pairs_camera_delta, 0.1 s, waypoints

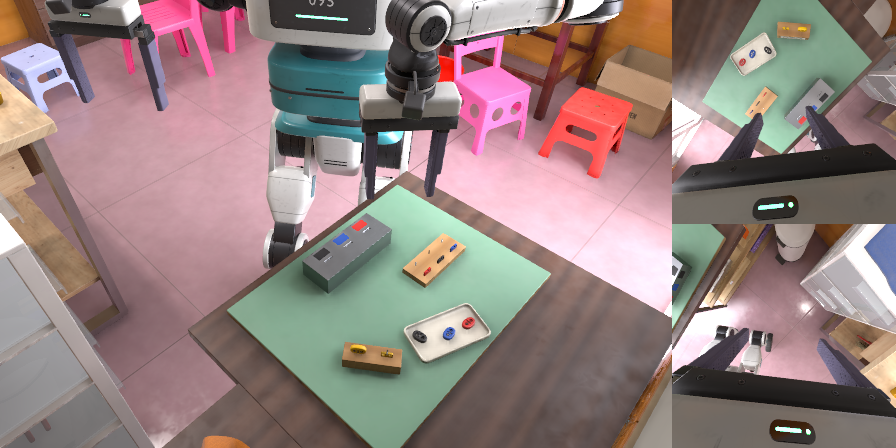R -364 -217 872, 1 71 70, -98 -13 14, 128. L 98 -56 782, 1 71 70, -100 4 -4, 80. Base. Camera 728, 0 -71 -70

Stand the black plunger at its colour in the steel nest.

R: position x=+0 y=-1 z=+1 rotation rx=+0.0 ry=+0.0 rz=+0.1 | L: position x=+56 y=+29 z=+48 rotation rx=+0.3 ry=-15.1 rz=-14.7 grip=-52
